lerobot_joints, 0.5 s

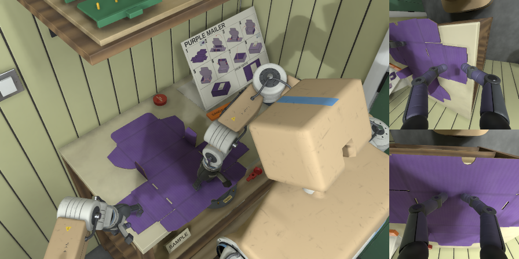R joints 104 -8 -115 96 -65 -3 104, 374 -34 19, 22 0 -98, 0 100 0, 25, tips 0 -21 146, 0 21 147. L joints 90 59 -93 111 -60 9 52, 398 241 67, 13 -47 -87, 6 88 -46, 26, tips 0 22 146, 0 -21 146. Torso joints 482. Base. Camera -123 451 1053, 50 -45 -74, -67 -75 0
{"right_j1.pos": 104.3, "right_j2.pos": -8.1, "right_j3.pos": -115.1, "right_j4.pos": 96.3, "right_j5.pos": -65.2, "right_j6.pos": -2.7, "right_j7.pos": 104.1, "right_grip.pos": 20, "right_thumb_x.pos": 0.0, "right_thumb_y.pos": -21.2, "right_thumb_z.pos": 146.1, "right_index_x.pos": 0.0, "right_index_y.pos": 20.8, "right_index_z.pos": 146.7, "left_j1.pos": 90.4, "left_j2.pos": 58.5, "left_j3.pos": -93.0, "left_j4.pos": 110.6, "left_j5.pos": -59.5, "left_j6.pos": 8.9, "left_j7.pos": 51.9, "left_grip.pos": 21, "left_thumb_x.pos": 0.0, "left_thumb_y.pos": 21.8, "left_thumb_z.pos": 145.5, "left_index_x.pos": 0.0, "left_index_y.pos": -21.2, "left_index_z.pos": 146.5, "t1.pos": 481.9, "forward.pos": 0.0, "left.pos": 0.0, "turn_left.pos": 0.0}

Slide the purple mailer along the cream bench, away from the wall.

{"right_j1.pos": 103.7, "right_j2.pos": -8.0, "right_j3.pos": -115.1, "right_j4.pos": 97.2, "right_j5.pos": -65.0, "right_j6.pos": -3.2, "right_j7.pos": 104.8, "right_grip.pos": 27, "right_thumb_x.pos": 0.0, "right_thumb_y.pos": -24.8, "right_thumb_z.pos": 147.4, "right_index_x.pos": 0.0, "right_index_y.pos": 25.3, "right_index_z.pos": 147.7, "left_j1.pos": 89.1, "left_j2.pos": 63.5, "left_j3.pos": -92.2, "left_j4.pos": 119.4, "left_j5.pos": -59.2, "left_j6.pos": 6.3, "left_j7.pos": 54.9, "left_grip.pos": 21, "left_thumb_x.pos": 0.0, "left_thumb_y.pos": 21.4, "left_thumb_z.pos": 145.5, "left_index_x.pos": 0.0, "left_index_y.pos": -20.8, "left_index_z.pos": 146.6, "t1.pos": 481.6, "forward.pos": -0.1, "left.pos": 0.0, "turn_left.pos": 0.0}
